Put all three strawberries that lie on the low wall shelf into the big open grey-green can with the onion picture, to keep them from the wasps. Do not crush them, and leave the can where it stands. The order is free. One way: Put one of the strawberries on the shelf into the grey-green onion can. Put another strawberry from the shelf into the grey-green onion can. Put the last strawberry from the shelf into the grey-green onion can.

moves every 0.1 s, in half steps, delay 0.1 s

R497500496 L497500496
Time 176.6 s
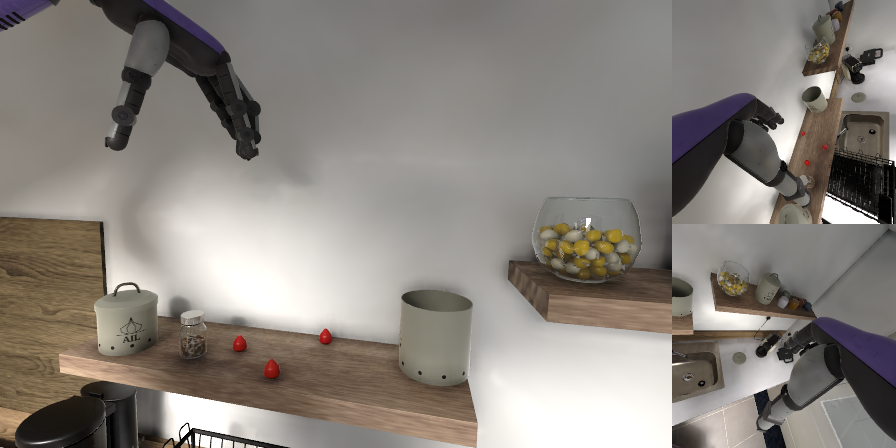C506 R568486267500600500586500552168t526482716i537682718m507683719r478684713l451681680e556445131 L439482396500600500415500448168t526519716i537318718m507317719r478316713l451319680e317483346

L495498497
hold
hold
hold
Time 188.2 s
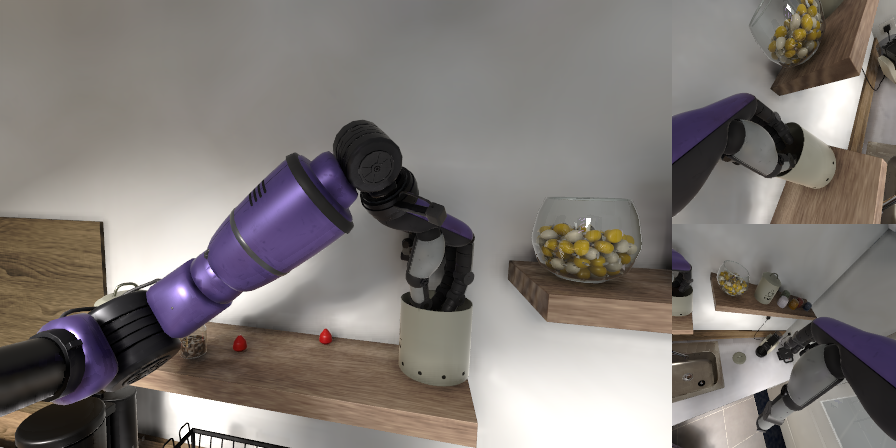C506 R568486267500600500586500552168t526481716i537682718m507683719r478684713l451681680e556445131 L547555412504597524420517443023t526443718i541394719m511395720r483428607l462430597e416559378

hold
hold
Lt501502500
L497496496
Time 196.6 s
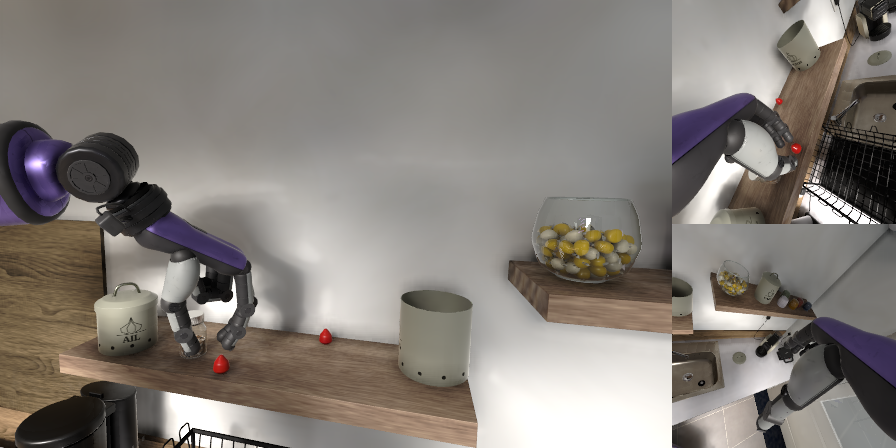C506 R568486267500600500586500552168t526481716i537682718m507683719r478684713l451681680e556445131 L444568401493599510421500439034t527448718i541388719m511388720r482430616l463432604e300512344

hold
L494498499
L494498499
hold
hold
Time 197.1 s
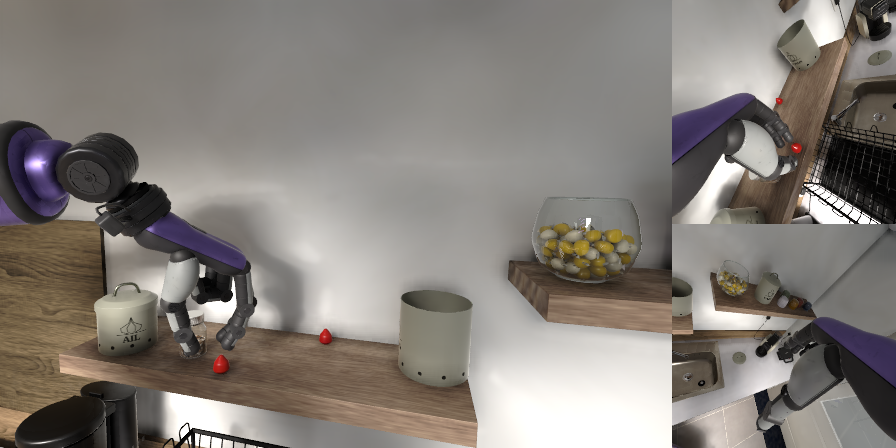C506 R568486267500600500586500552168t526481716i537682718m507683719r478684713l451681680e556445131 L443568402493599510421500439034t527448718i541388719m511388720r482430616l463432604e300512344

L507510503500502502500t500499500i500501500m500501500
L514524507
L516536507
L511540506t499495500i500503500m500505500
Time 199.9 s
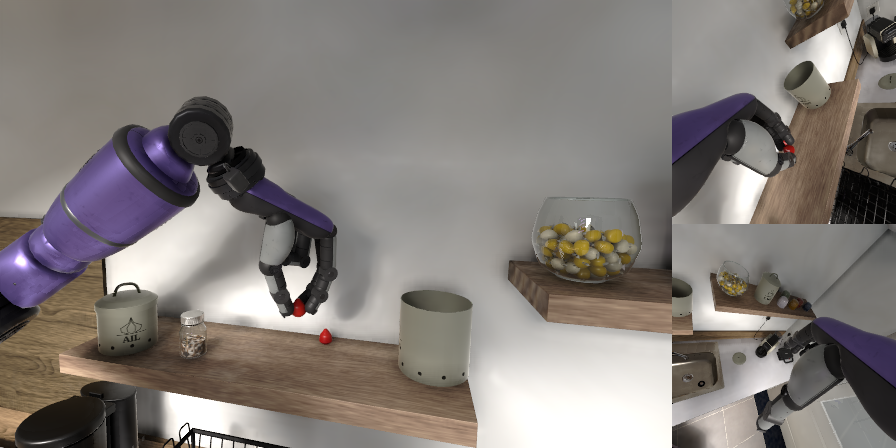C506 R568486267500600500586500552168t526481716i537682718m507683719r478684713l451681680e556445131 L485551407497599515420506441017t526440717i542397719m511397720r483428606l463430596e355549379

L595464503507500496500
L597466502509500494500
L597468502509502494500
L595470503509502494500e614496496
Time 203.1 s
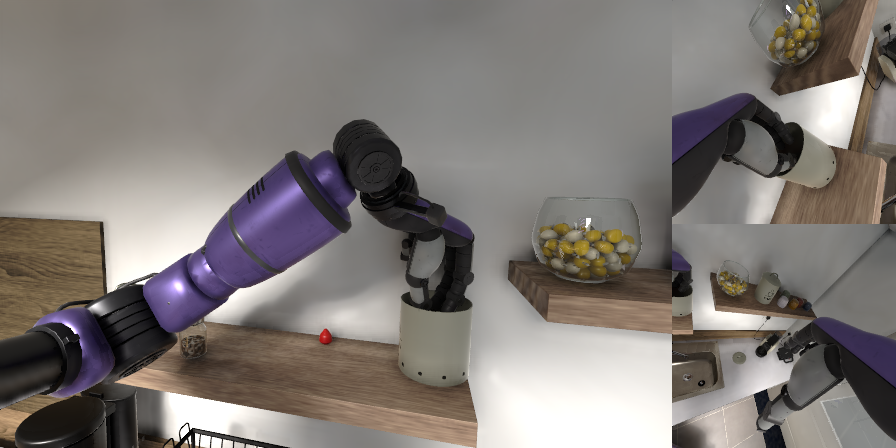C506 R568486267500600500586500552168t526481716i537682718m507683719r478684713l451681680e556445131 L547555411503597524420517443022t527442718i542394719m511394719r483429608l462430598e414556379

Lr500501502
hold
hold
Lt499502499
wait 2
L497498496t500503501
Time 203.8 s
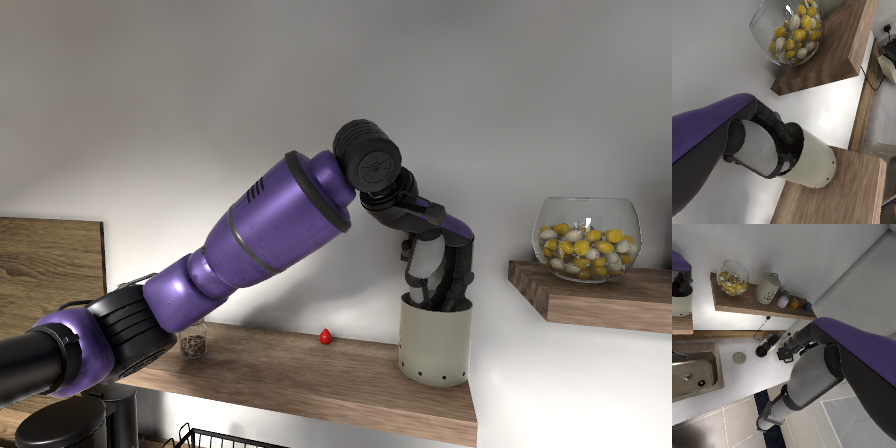C506 R568486267500600500586500552168t526481716i537682718m507683719r478684713l451681680e556445131 L547555411503597524420517443022t526441716i542394719m511393719r483429611l463431601e414556379

Lt501502501m499500500r500500504l501501503
Lt501500500m500501500r499500500l501500500
Lr499499497l500499497
L497496496r500499495l501499496
L495482495502504502500r500499496l500499496
L494464491504508501500
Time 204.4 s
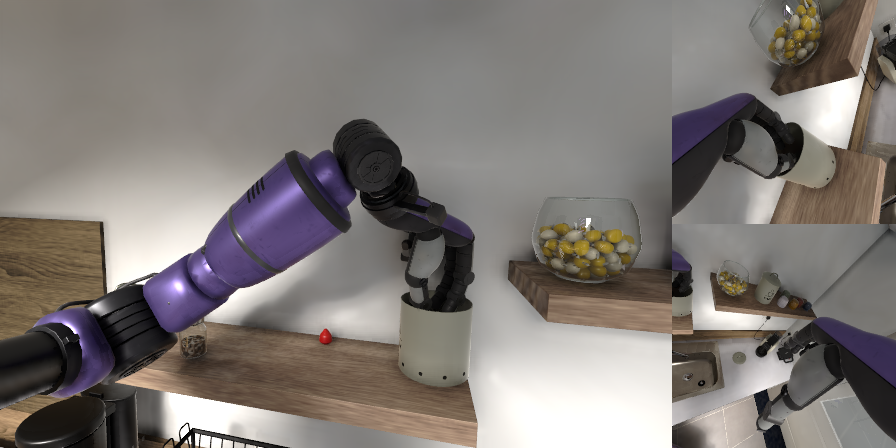C506 R568486267500600500586500552168t526481716i537682718m507683719r478684713l451681680e556445131 L547555411503597524420517443021t526441716i542394719m511394719r483429609l463430599e414556379

L489440486507514503500t500502501i500499500m500499500r500500501l500500501
L478424484509518504500t500504501i500496500m500496500r500500504l501502504
L459420488511524504500t500506501i500495500m500494500r500501508l501503505
L440432498511528506500r500502505l501501504
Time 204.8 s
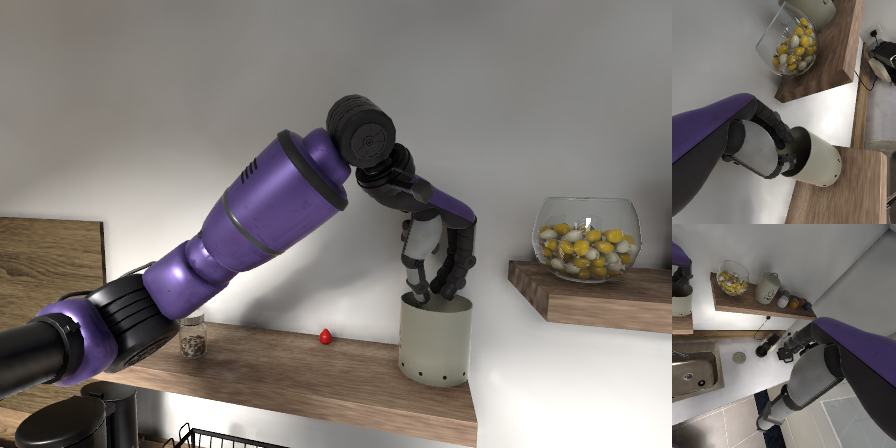C506 R568486267500600500586500552168t526481716i537682718m507683719r478684713l451681680e556445131 L545544409503596529414517452025t526443717i542392719m511393719r483429609l462431599e414551379

L423464512511528506500r500500504l501500503
L413500524511530506500
L412530531509532506500
L417542534510530508500
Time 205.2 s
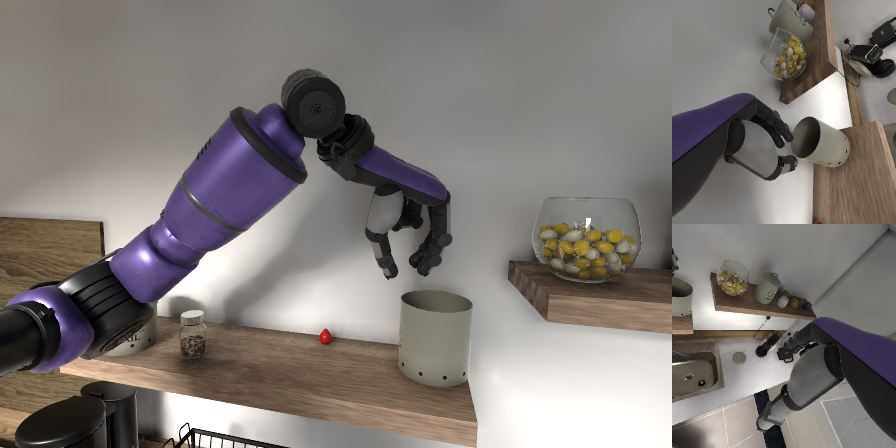C506 R568486267500600500586500552168t526481716i537682718m507683719r478684713l451681680e556445131 L530535411506592539405517475033t526448718i542388719m511388719r483430616l463432604e399549382

L423548533510530508500
L427552532510530508500
L425556532510530508500e423508492
L423560535510530508500
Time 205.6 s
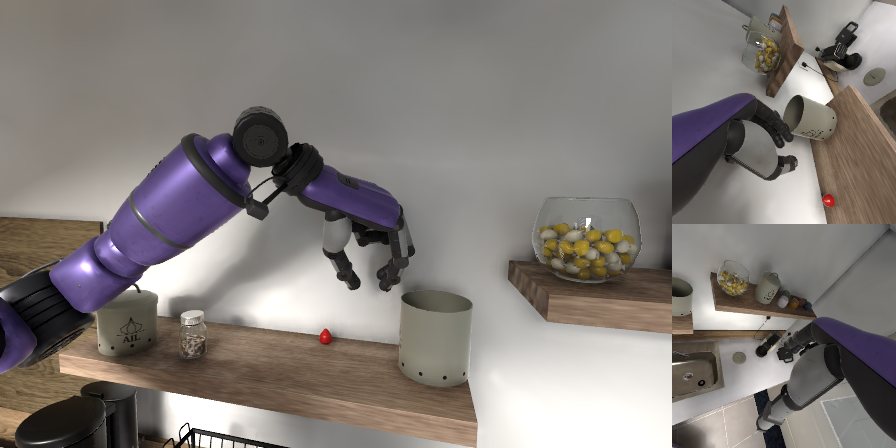C506 R568486267500600500586500552168t526481716i537682718m507683719r478684713l451681680e556445131 L513546420513587548401512505033t526448718i542388719m511388719r483429616l463432604e366552381

L420564537510528508500
L418566538510528508500
L420566537508526509500
L425562534506522507500
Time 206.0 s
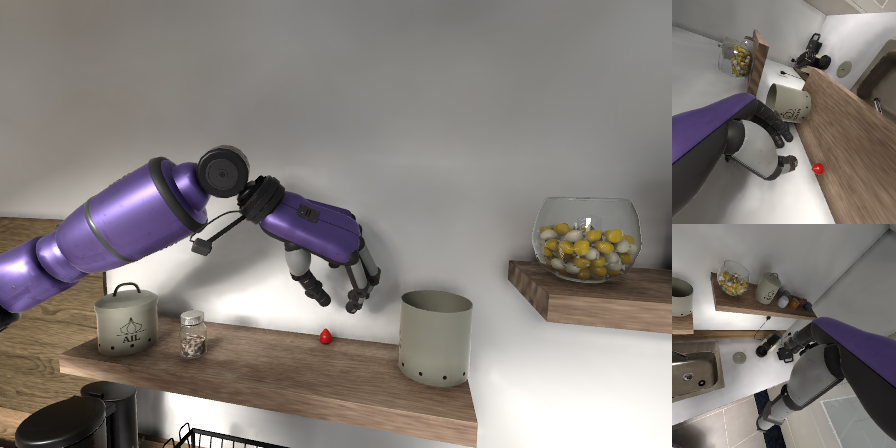C506 R568486267500600500585500552168t526481716i537682718m507683719r478684713l451681680e556445131 L499558426519582553404506526033t526448718i542388719m511388719r483429616l463432604e346548376

L442552526503514505500
L459538519503508505500
L477520509
hold
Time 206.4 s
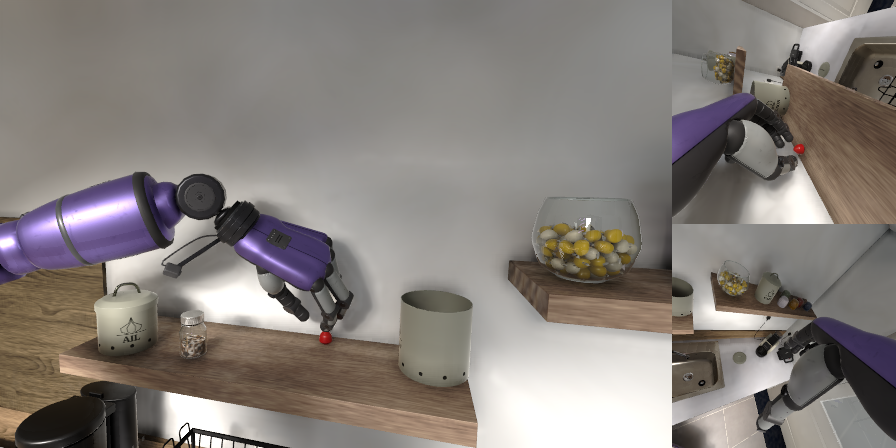C506 R568486267500600500586500552168t526481716i537682718m507683719r478684713l451681680e556445131 L488569432524580555408500539033t526448718i542388719m511388719r483429616l463432604e329538370

hold
hold
hold
hold
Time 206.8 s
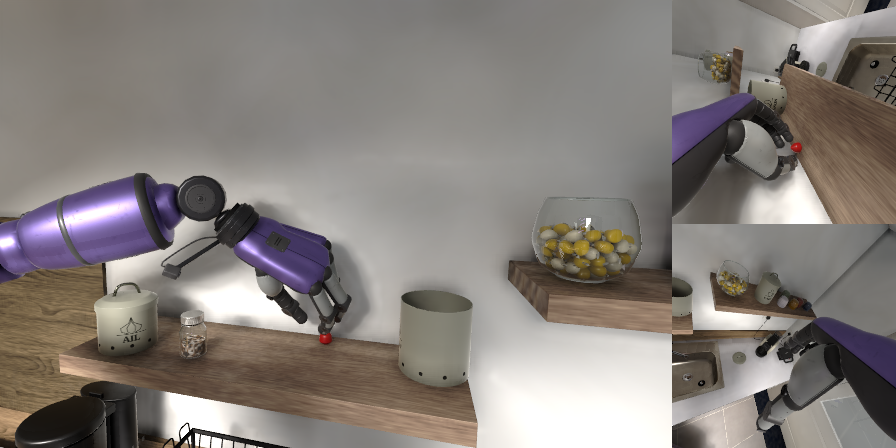C506 R568486267500600500586500552168t526481716i537682718m507683719r478684713l451681680e556445131 L488570432523581554408500539033t526448718i542388719m511388719r483429616l463432604e330538370

L492500500
L492502500
hold
hold
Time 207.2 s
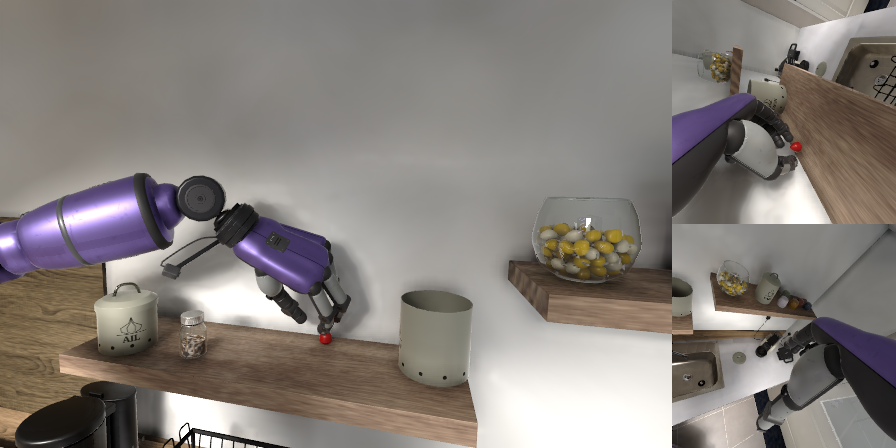C506 R568486267500600500586500552168t526481716i537682718m507683719r478684713l451681680e556445131 L488570433523581554408500539033t526448718i542388719m511388719r483429616l463432604e329538370

hold
L505504503t500499500i500501500m500501500
L516512507500500498500
L521524510
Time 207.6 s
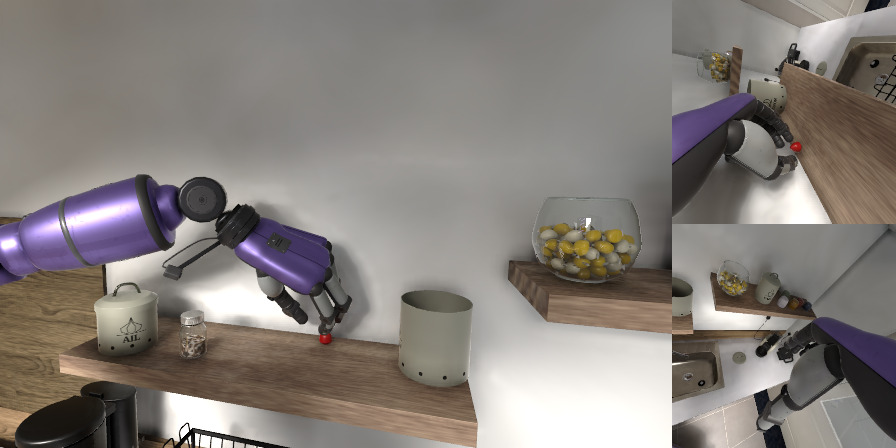C506 R568486267500600500586500552168t526481716i537682718m507683719r478684713l451681680e556445131 L490571433523581554408500539032t526447718i542389719m511389719r483429616l463432604e332540371

L519528510t500496500i500502500m500503500
L511526504t500495500i500503500m500504500
L502518500t500495500i500503500m500504500
L493508497t500496500i500504500m500504500
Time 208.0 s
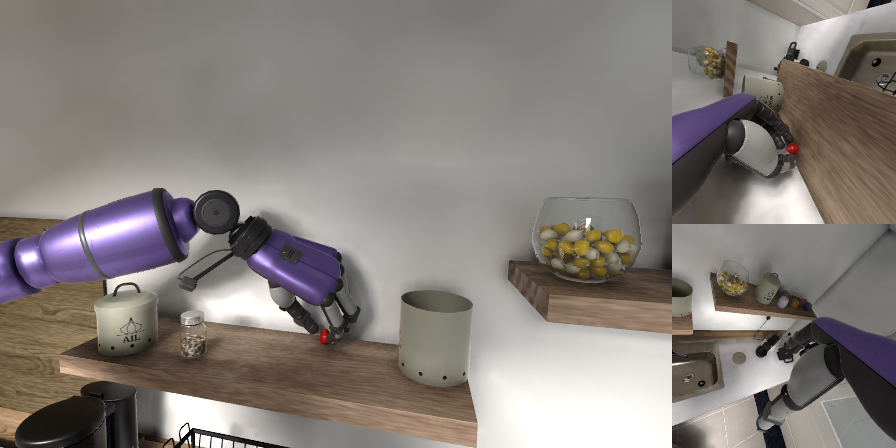C506 R568486267500600500586500552168t526481716i537682718m507683719r478684713l451681680e556445131 L494577435523581554408500539024t527442718i542392719m511393719r483429616l463432604e335544372

Lt500496500m500504500
L494498499t500496500i500504500m500505500
Lt500496500i500504500m500505500
Lt499496500i500504500m500505500
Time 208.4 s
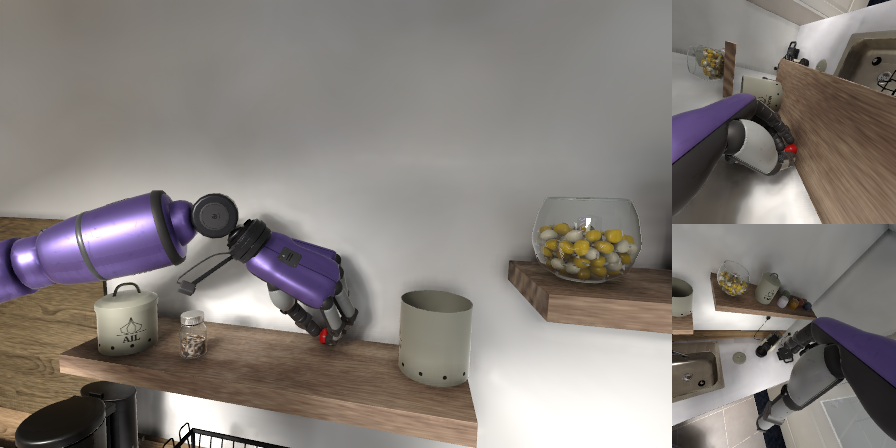C506 R568486267500600500586500552168t526481716i537682718m507683719r478684713l451681680e556445131 L493578435523581554408500539015t527438718i542396719m511398719r483429616l463432604e334543372

Lt500501500i500499500m500505500
Lm500501500
Lt501495498i499502499r500500498l500499499
L494500499500500500500i499503500r500500495l500499496
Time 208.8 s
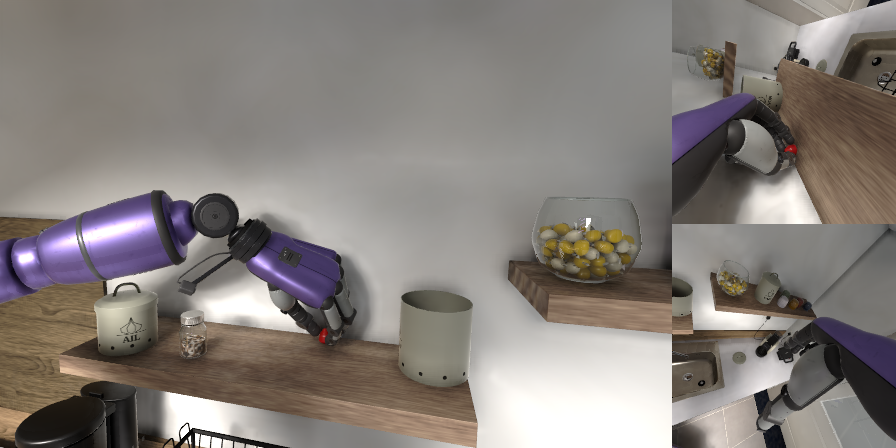C506 R568486267500600500586500552168t526481716i537682718m507683719r478684713l451681680e556445131 L493578435523581554408500539013t527438718i542396719m511401719r483429616l463432604e334543372

Lt500495499r500500495l501500495
Lm500501499r500500495l501499496
Lr499499496l500499497
Lr499499496l500499497
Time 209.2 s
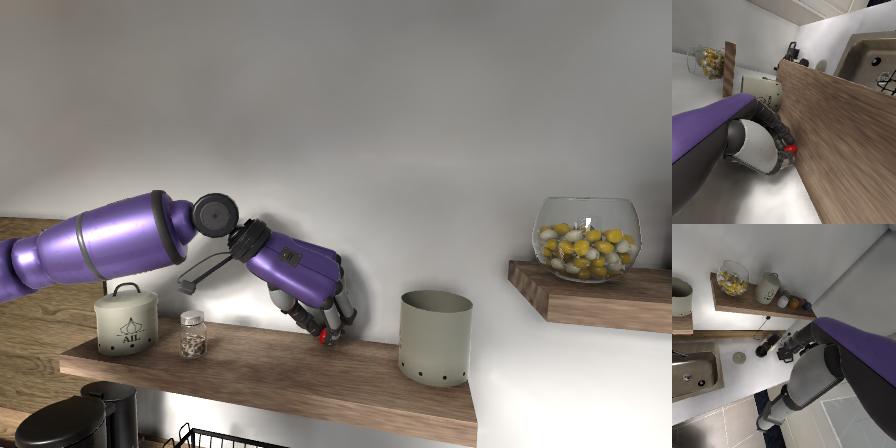C506 R568486267500600500586500552168t526481716i537682718m507683719r478684713l451681680e556445131 L493578435523581554408500539011t526437717i541397720m511401719r483429610l463431598e334543372

L494496499r500499497
L492484493498496498500
L493468487498492498500
L493446477495486497500
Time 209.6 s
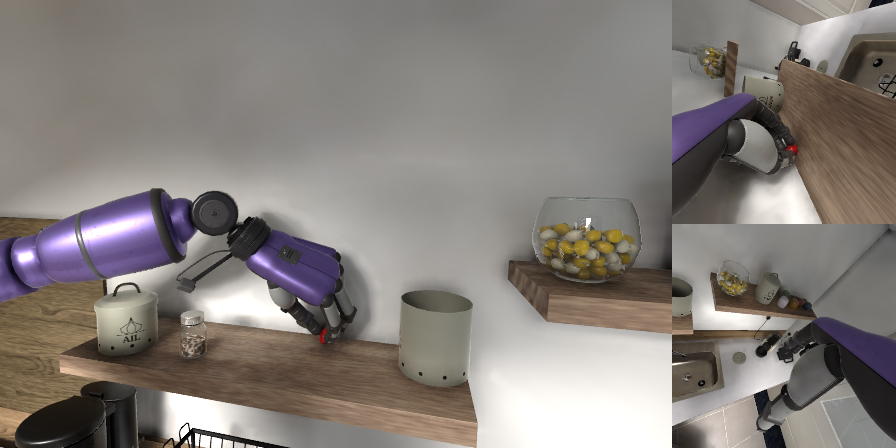C506 R568486267500600500586500552168t526481716i537682718m507683719r478684713l451681680e556445131 L493574434522581554407501536008t527434717i541399719m511401718r483428606l462430596e335543372

L495428468491482496500
L501416467489476494500t500500501i500503500m500502501r500501509l501502508
L503446477493484495500t500498501i500504500m500504501
L500482492498494498500i500504500m500504500
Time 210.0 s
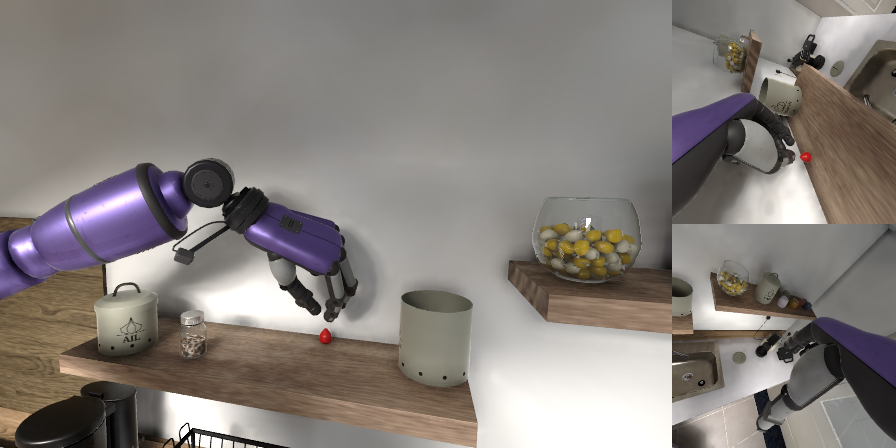C506 R568486267500600500586500552168t526481716i537682718m507683719r478684713l451681680e556445131 L493560428518584551403507523006t527434717i541400719m511403719r483430612l463432601e338544373

R498500498 L498506500500502500500t500496500i500505500m500505500
Lt499495500i500505500
Li500505500
Lt500498499i500501499m500502499r499500499
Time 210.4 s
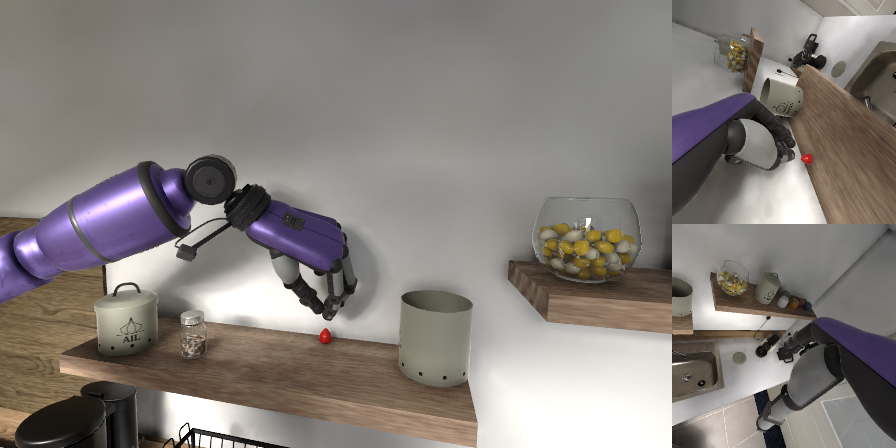C506 R568486267500600500586500552168t526481716i537682718m507683719r478684713l451681680e556445131 L494561427517585550403506523000t526428718i541407719m511408720r483429615l463432604e340545374

Lt500497499i500501500m500502499r499500496l500499497
Li500501500r500500495l501499496
L492504502502502500500i500501500
L483510508504506499500t500505500i500494500m500495500r500500499l501500500
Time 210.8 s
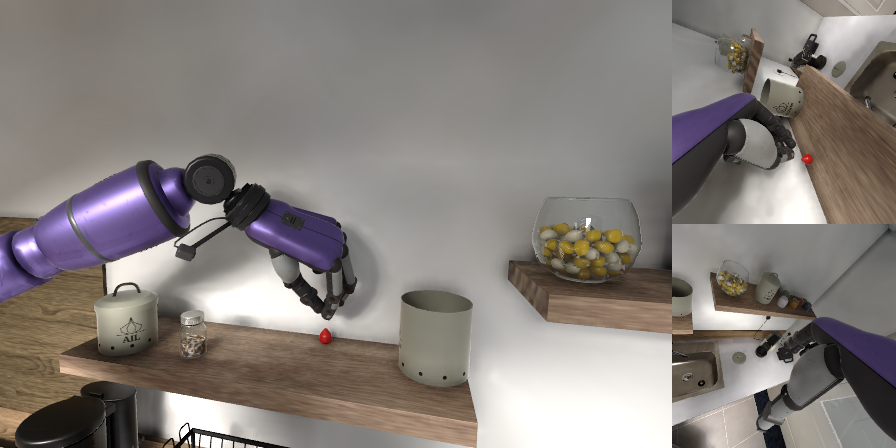C506 R568486267500600500586500552168t526481716i537682718m507683719r478684713l451681680e556445130 L494561427517584551403506523000t526428718i541408719m511409719r483429611l463431600e339545374

L474518514506510501500t500515500i501486500m500485500r500500503l500500503
L465528518507516503500t500520500i500482500m500481500r500500504
L463534520509520504500i500487500m500486500r500500504l500500503
L471532516507516503500
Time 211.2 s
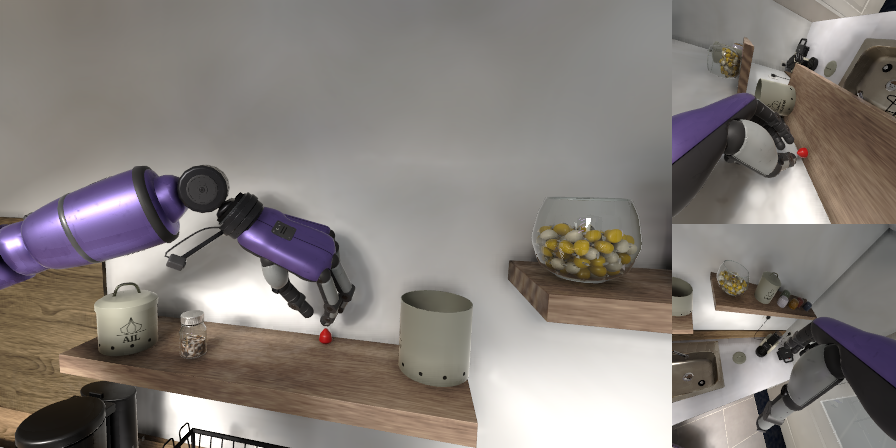C506 R568486267500600500586500552168t526481716i537682718m507683719r478684713l451681680e556445131 L489566431521582553406503533026t526444717i541392719m511392719r483430614l463431603e333541371

L482524510504508501500
L490512502
hold
hold
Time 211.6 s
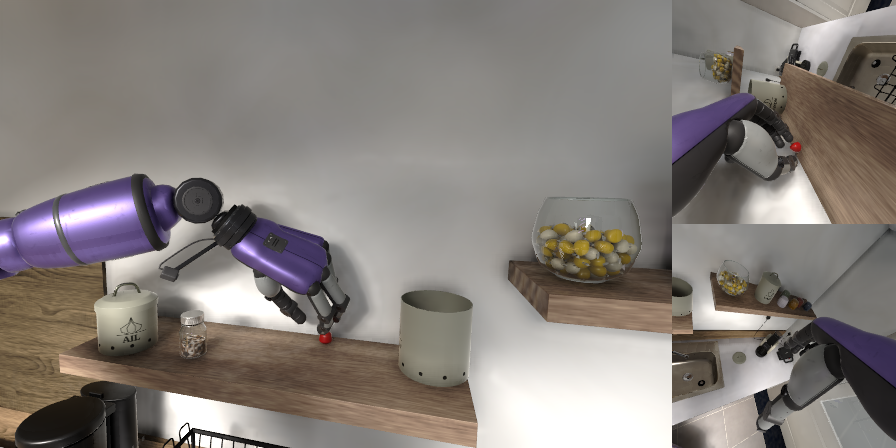C506 R568486267500600500586500552168t526481716i537682718m507683719r478684713l451681680e556445131 L487570433524580555408501539034t526448717i541388719m511388719r483430616l463431604e328536369

hold
L505506505500502502500t500499500
R496498499 L517514511t500497500i500501500m500501500r500500497l501500497
L523526512t500498500r500500499l501500500
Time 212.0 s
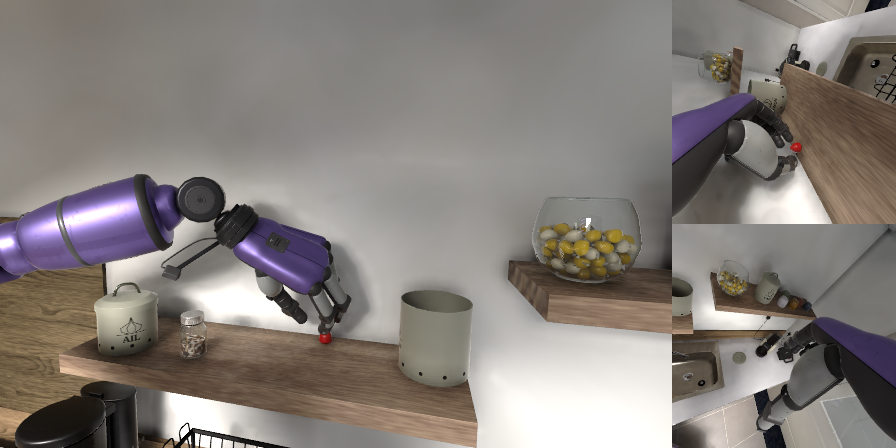C506 R568486267500600500586500552168t526481716i537682718m507683719r478684713l451681680e557445131 L489571433523581554408500540033t526448717i541388719m511388719r483430615l463431604e330538370

L521530510498500500500t500498500i500501500m500501500r500500497l500500498
L511526506t500496500i500504500m500504500r500500502l500500502
L500518502i500504500m500504500
L493510497t500496500i500505500m500505500
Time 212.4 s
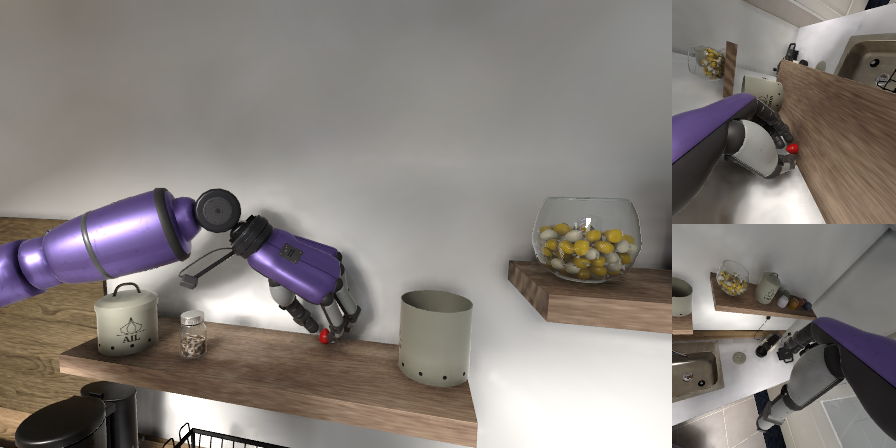C506 R568486267500600500586500552168t526481716i537682718m507683719r478684713l451681680e556445131 L493577436523582553408500540024t527443717i541392719m511392719r483430615l463431604e336545373

Lt500497500i500505500m500505500
Lt500497500i500505500m500505500
Lt500497500i500505500m500505500
Lt500496500i500505500m500505500
